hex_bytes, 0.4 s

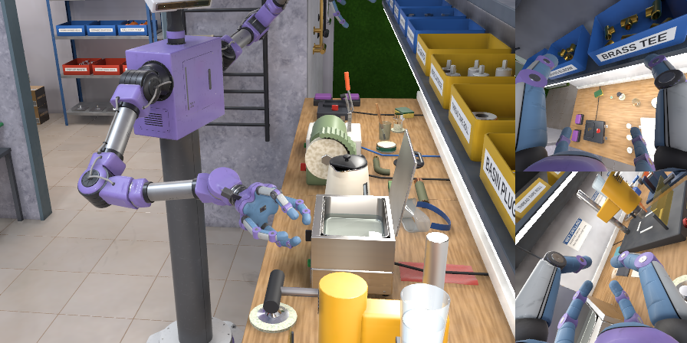R 67 656 1269, 67 10 -74, 7 98 19, 55, tips 0 -37 179, 37 0 179, 0 37 179, -37 0 179. L 405 272 2554, 79 55 28, 41 -13 -90, 195, tips 0 110 179, 110 0 179, 0 -110 179, -110 0 179. Camera 888, -1 37 93, 100 3 0

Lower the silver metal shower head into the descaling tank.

93E98C8345D6A2B9FAB7B8008008008008008008008008008008008008007FF800800800800000800800800800800800800800800800800800
